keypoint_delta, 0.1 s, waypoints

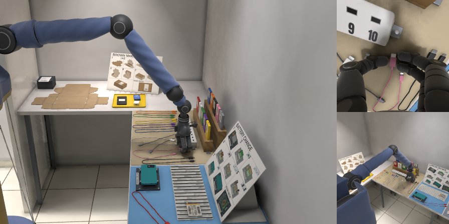R 103 1006 1700, 0 100 0, 34 0 -94, 20, tips 0 -22 159, 15 21 160, -15 21 161. Base. Camera 1012, 1 42 91, 100 -3 0

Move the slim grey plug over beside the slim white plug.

R501494501497500504500500495t500501499i500500500 B500500500
